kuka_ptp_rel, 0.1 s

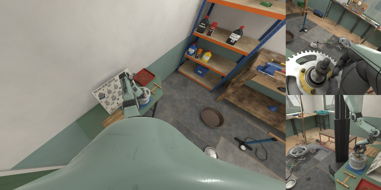R joints -12 37 45 -27 -112 148, 618 -4 142, 8 -13 -99, -74 -67 3, 0, tips 22 42 128, 24 69 131, 8 53 80, -13 49 72. Torso joints 827. Base. Head -3 58. Camera 98 -3 992, 53 -3 -85, -5 -100 0

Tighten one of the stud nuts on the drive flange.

PTP_REL {A1 0.14, A2 0.01, A3 0.07, A4 0.40, A5 -0.19, A6 0.65}
GRIP(0.5)
SET_middle({middle_x 0.0, middle_y 0.0, middle_z -1.5})
SET_ring({ring_x 0.0, ring_y 0.6, ring_z -1.5})
